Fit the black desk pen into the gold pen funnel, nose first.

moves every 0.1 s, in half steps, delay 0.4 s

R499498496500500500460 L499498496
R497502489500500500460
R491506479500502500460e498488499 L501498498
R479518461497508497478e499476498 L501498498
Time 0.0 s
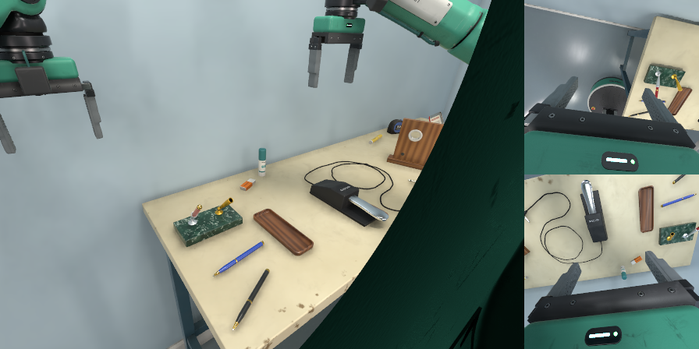C529 R543531406500600500420500440110e622515375 L418548352500600500580500560110e402531269

R469530438495516497500e497468497
R461546421491524494500e489478501
R457556412488530493500e475498510
R454564409483536493500e467510514
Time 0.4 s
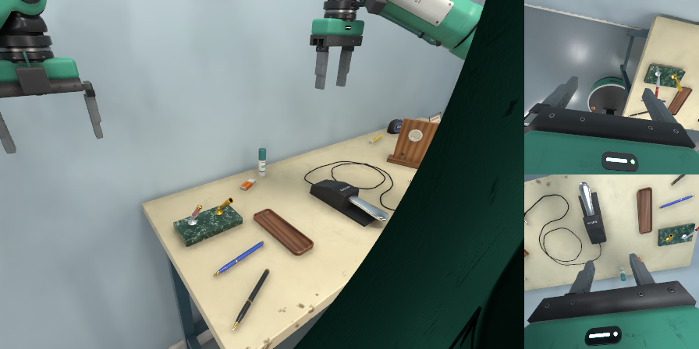C529 R541533403500600500419500441056e622514375 L418548353500600500580500560110e402531269

R456568410481540493500
R457570412481542495500
R455572411478544496500
R456574416478546498500
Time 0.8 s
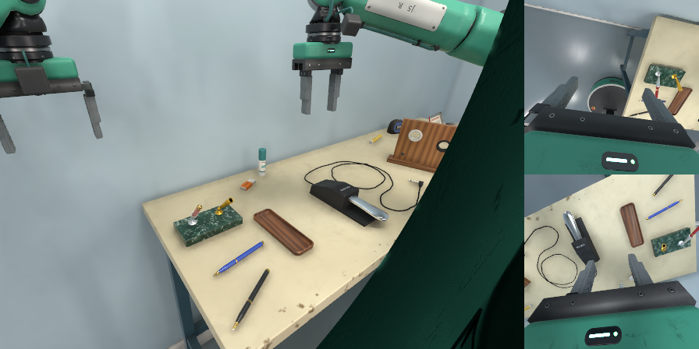C529 R532544386505600491409501459056e620510375 L418548352500600500580500560110e402531269

R456576418477546500500
R455578420477546502500
R457578422478546504500
R459578427480542507500
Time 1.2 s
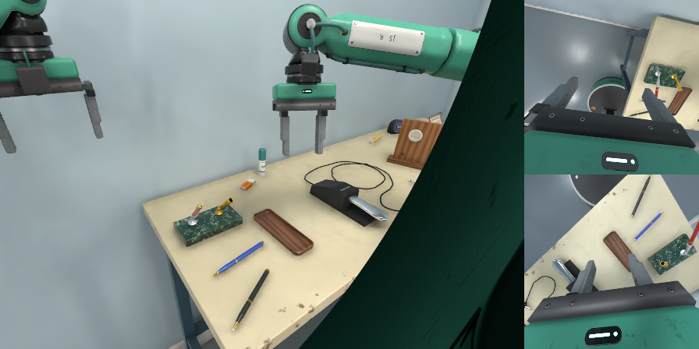C529 R523561367503597475400501490056e615515378 L418548352500600500580500560110e402531269

R462576434483538508500
R469564446488528505500
R476554458493518504500
R481542470495510503500
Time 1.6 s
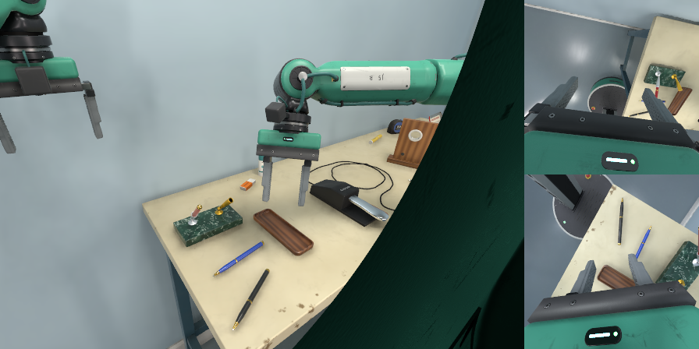C529 R513578350490591460403501525056e612524380 L418548352500600500580500560110e402531269

R491526481
R496512491
R499504496
hold
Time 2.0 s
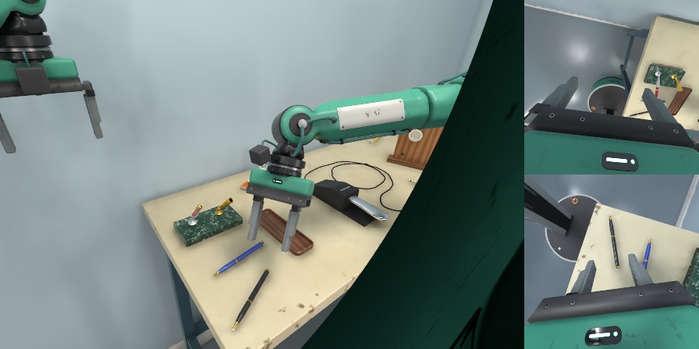C529 R507592339480587455409501542056e610532380 L418548352500600500580500560110e402531269

hold
hold
hold
hold
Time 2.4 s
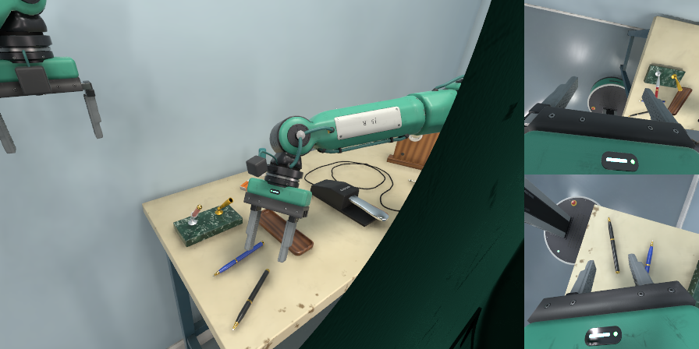C529 R506595337479587455410501543056e608535380 L418548352500600500580500560110e402531269

R499496496
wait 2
R501500498502500501495
R499506496
R496518493500500500489
R491536487
R488548482499500502490e477520502
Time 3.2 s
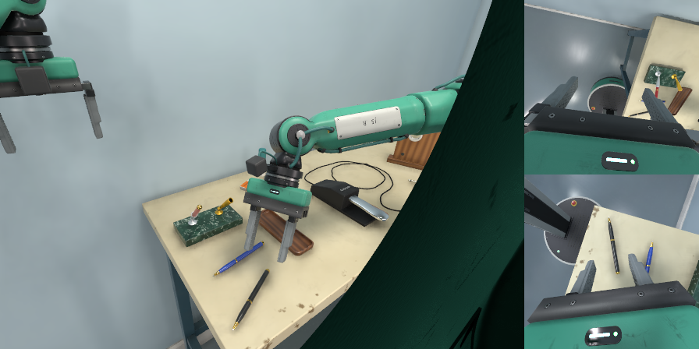C529 R506595337479587455410501543056e608535380 L418548352500600500580500560110e402531269

R487548478
R489540480502500501500
R492532483
R494524484
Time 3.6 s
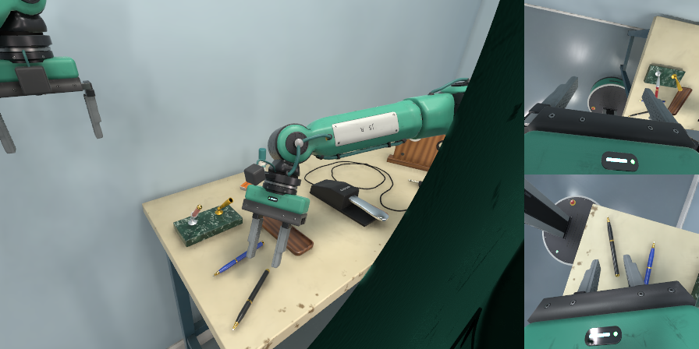C529 R505600336479587455410500543040e606537380 L418548352500600500580500560110e402531269

R496514491
R498508493
R499504496
hold
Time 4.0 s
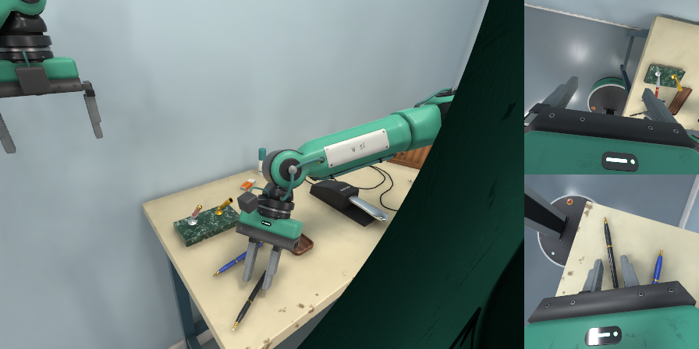C529 R503609332478587455410500543030e602541381 L418548352500600500580500560110e402531269

hold
R501498498500500500470
hold
hold
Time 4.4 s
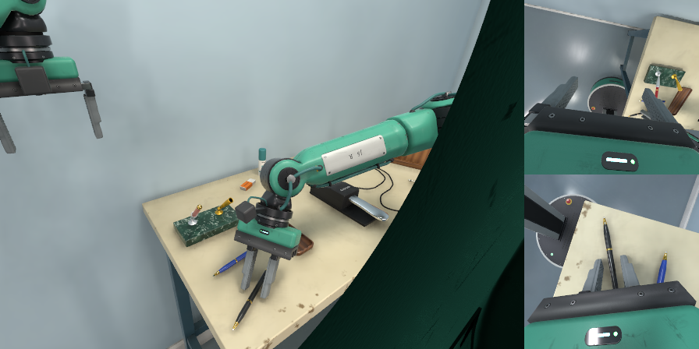C529 R502612330478587455410500543030e601543380 L418548352500600500580500560110e402531269

hold
hold
hold
hold
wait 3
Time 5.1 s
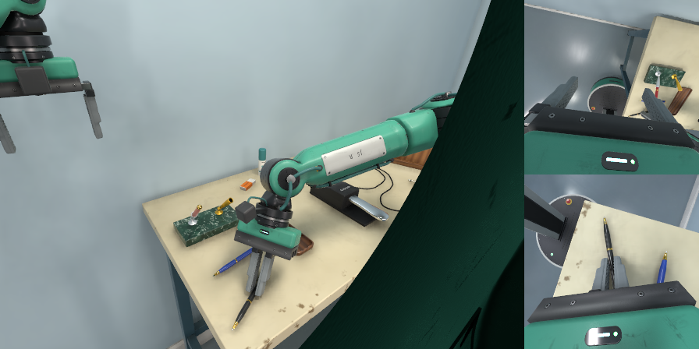C529 R502612330478587455410500543009e601543380 L418548352500600500580500560110e402531269

R501486498
R500470500
R500446508500510500500
R501426519502522499500
R501420533507540498500
R500424546512554493500e527446499
R500432554518562488500
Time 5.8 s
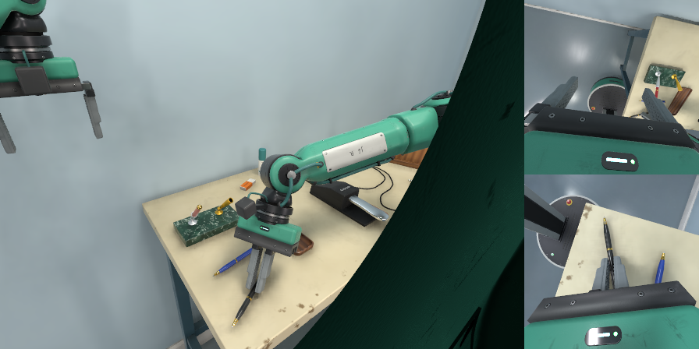C529 R502609331478587455410499543009e601541381 L418548352500600500580500560110e402531269

R501442558524564481500
R503452557523566475500
R505458557522566471500
R505464557519566468500
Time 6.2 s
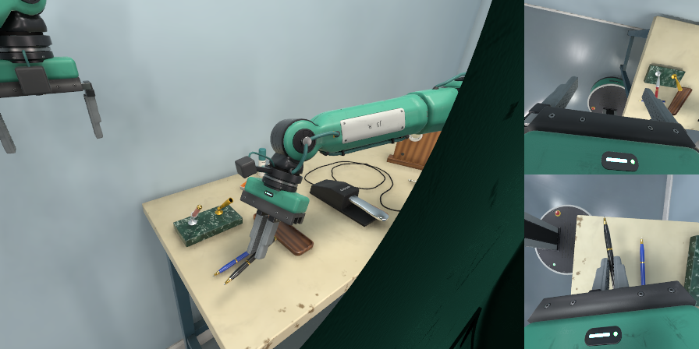C529 R502593338469589467425499567009e608532380 L418548352500600500580500560110e402531269

R506468555516566463500e431450509
R504474553513564460500
R503478551509560459500
R500486546502556461500
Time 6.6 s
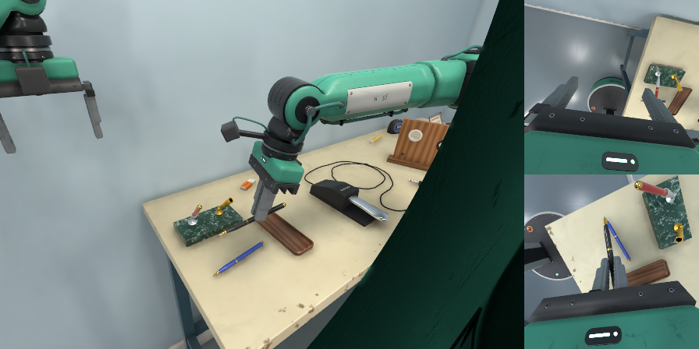C529 R503582351476597497466495594009e604521381 L418548352500600500580500560110e402531269

R494496538499546467500
R490506530498532475500
R486510523499518481500
R488510515499510489500
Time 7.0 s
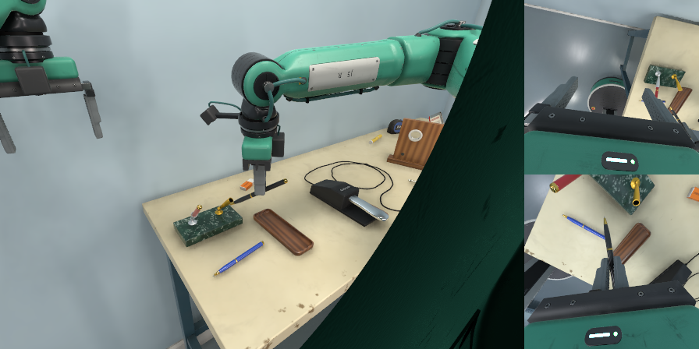C529 R504576364508599510512489599009e589512383 L418548352500600500580500560110e403531269

R490510508
hold
hold
R501498498
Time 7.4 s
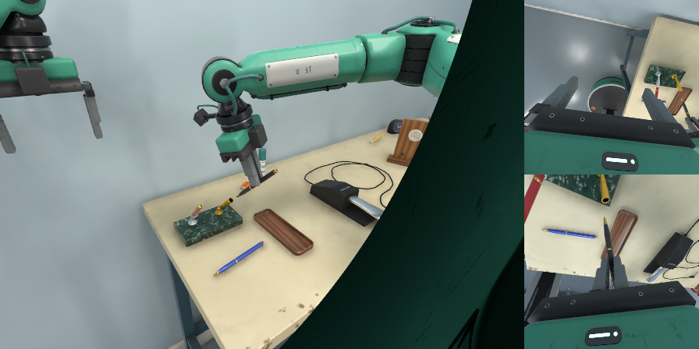C529 R502577372530595504535485593009e577512383 L418548352500600500580500560110e402531269

hold
hold
R498500499
R498502501
